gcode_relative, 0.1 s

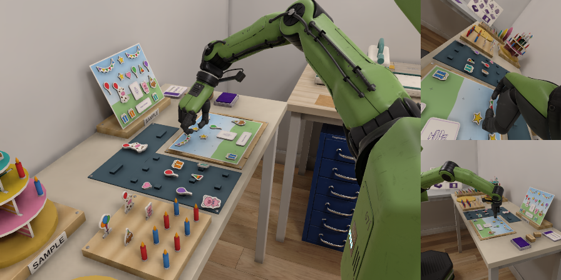R 484 -494 34, 7 -1 -100, 44 90 2, 13, tips 17 27 106, 17 67 108, 6 43 74, -10 40 66. Base. Camera 230 346 522, 21 -84 -51, -97 -24 -1

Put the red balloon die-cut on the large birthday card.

G91 G1 X6.8 Y20.5 Z0.2 A0.4 B0.1 C-2.4 S13.1
